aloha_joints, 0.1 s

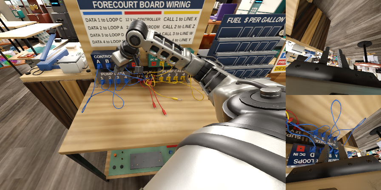R joints 59 55 -42 113 61 -86 32, 520 -251 221, 57 12 -81, -21 98 0, 27. L joints 68 84 -55 129 68 -73 47, 445 329 242, 65 0 -76, 0 100 0, 27. Torso joints 444. Base. Head -40 43. Camera 104 -53 473, 56 -47 -68, -64 -77 0
[1.194, 1.461, -0.964, 2.256, 1.187, -1.279, 0.817, 0.24, 1.021, 0.959, -0.728, 1.970, 1.060, -1.500, 0.567, 0.24, 0.444, 0.000, 0.000, 0.000, -0.696, 0.750]

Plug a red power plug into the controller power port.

[1.195, 1.460, -0.964, 2.256, 1.186, -1.280, 0.817, 0.24, 1.006, 1.010, -0.705, 1.964, 1.197, -1.486, 0.386, 0.24, 0.444, 0.000, 0.000, 0.000, -0.694, 0.751]
